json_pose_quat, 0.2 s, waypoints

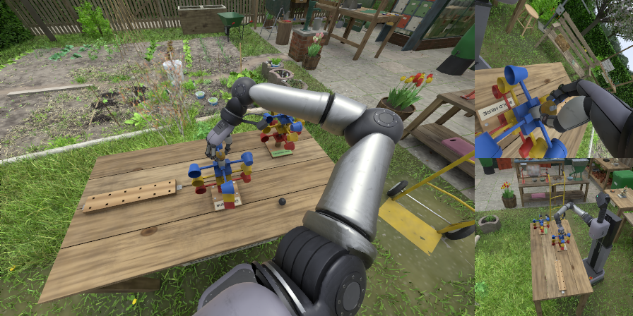R 423 -182 262, 0 -1 -100, -4 100 -1, 22, tips 12 23 104, 20 57 105, 5 58 105, -8 33 51. Base. Head -33 50. Camera 116 -44 644, 54 -35 -77, -54 -84 0
{"arm": {"position": [0.423, -0.182, 0.262], "rotation": [0.001, -0.018, 1.000, -0.006], "gripper": 0.022, "thumb": [0.012, 0.023, 0.104], "index": [0.020, 0.057, 0.105], "middle": [0.005, 0.058, 0.105], "ring": [-0.008, 0.033, 0.051]}, "base": [0.000, 0.000, 0.000], "head": [-0.576, 0.871]}

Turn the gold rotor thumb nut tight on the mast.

{"arm": {"position": [0.423, -0.180, 0.263], "rotation": [0.001, 0.305, 0.952, -0.002], "gripper": 0.007, "thumb": [0.015, 0.041, 0.098], "index": [0.019, 0.049, 0.103], "middle": [0.005, 0.048, 0.102], "ring": [-0.008, 0.033, 0.050]}, "head": [-0.573, 0.871]}
